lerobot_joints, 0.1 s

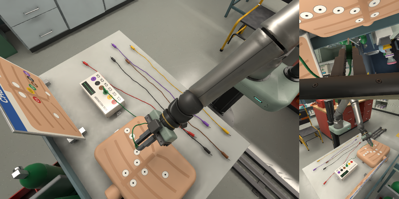R joints -8 34 -17 111 -9 -21 28, 699 -77 169, 82 -13 -55, 26 95 16, 11. Torso joints 534. Camera 766 24 741, -32 -32 -89, -74 67 2
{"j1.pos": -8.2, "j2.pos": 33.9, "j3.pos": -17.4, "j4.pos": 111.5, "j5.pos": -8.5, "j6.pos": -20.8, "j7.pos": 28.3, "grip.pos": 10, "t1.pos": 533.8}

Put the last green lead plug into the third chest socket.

{"j1.pos": -17.4, "j2.pos": 40.4, "j3.pos": -26.6, "j4.pos": 111.5, "j5.pos": 0.3, "j6.pos": -25.5, "j7.pos": 21.1, "grip.pos": 0, "t1.pos": 533.9}
